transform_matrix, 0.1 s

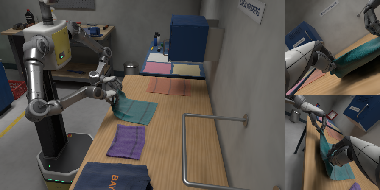R 492 -118 902, 15 23 -96, 52 81 28, 0, tips 18 48 133, 32 58 135, 6 63 137, -11 52 132. L 491 89 901, 67 -7 -74, -74 2 -67, 0, tips 17 -42 134, 26 -54 136, 4 -53 135, -12 -51 132. Base. Camera 877 -1391 1749, -12 85 -51, 99 14 1
right matrix: -0.843 0.517 0.151 0.492 0.538 0.810 0.234 -0.118 -0.002 0.278 -0.961 0.902; gripper: 0.000; thumb: 0.018 0.048 0.133; index: 0.032 0.058 0.135; middle: 0.006 0.063 0.137; ring: -0.011 0.052 0.132
left matrix: -0.063 -0.741 0.668 0.491 -0.997 0.023 -0.070 0.089 0.036 -0.671 -0.740 0.901; gripper: 0.000; thumb: 0.017 -0.042 0.134; index: 0.026 -0.054 0.136; middle: 0.004 -0.053 0.135; ring: -0.012 -0.051 0.132
base: 0.000 0.000 0.000

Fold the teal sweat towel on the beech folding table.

right matrix: -0.842 0.518 0.150 0.479 0.539 0.810 0.228 -0.119 -0.003 0.273 -0.962 0.883; thumb: 0.021 0.077 0.118; index: 0.022 0.041 0.127; middle: 0.006 0.047 0.130
left matrix: -0.064 -0.729 0.682 0.478 -0.997 0.022 -0.070 0.089 0.036 -0.685 -0.728 0.883; thumb: 0.021 -0.075 0.118; index: 0.019 -0.033 0.126; middle: 0.005 -0.043 0.129; ring: -0.012 -0.052 0.131
